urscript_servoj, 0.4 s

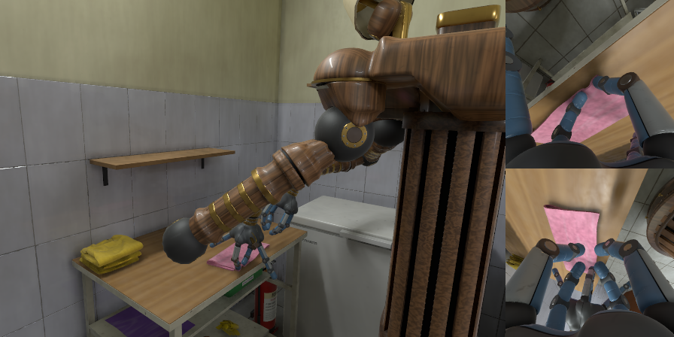R joints 73 74 -117 136 47 -59 -71, 514 -172 103, 32 34 -88, -80 60 -6, 30, tips 0 -25 179, 25 0 179, 0 24 179, -25 0 179. L joints 39 54 -106 119 41 -94 -2, 518 30 21, 18 2 -98, -11 99 0, 22, tips 0 21 179, 143 0 161, 0 -21 179, -146 0 158. Torso joints 383. Base. Camera -132 897 592, 56 -81 -17, -82 -58 3
servoj([1.2766, 1.2850, -2.0471, 2.3792, 0.8183, -1.0213, -1.2429]) # right
rq_move(216) # right
set_thumb([0.000, -0.025, 0.179]) # right
set_index([0.025, 0.000, 0.179]) # right
set_middle([0.000, 0.024, 0.179]) # right
set_ring([-0.025, 0.000, 0.179]) # right
servoj([0.6771, 0.9503, -1.8469, 2.0697, 0.7216, -1.6467, -0.0268]) # left
rq_move(226) # left
set_thumb([0.000, 0.021, 0.179]) # left
set_index([0.143, 0.000, 0.161]) # left
set_middle([0.000, -0.021, 0.179]) # left
set_ring([-0.146, 0.000, 0.158]) # left
set_torso([0.383])
set_base([0.000, 0.000, 0.0000])

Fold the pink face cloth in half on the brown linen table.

set_thumb([0.000, -0.025, 0.178]) # right
set_ring([-0.026, 0.000, 0.179]) # right
servoj([0.6616, 0.9458, -1.8400, 2.0583, 0.7210, -1.6465, -0.0243]) # left
rq_move(249) # left
set_thumb([0.000, 0.011, 0.179]) # left
set_index([0.146, 0.000, 0.158]) # left
set_middle([0.000, -0.011, 0.179]) # left
set_base([0.000, 0.000, 0.0001])
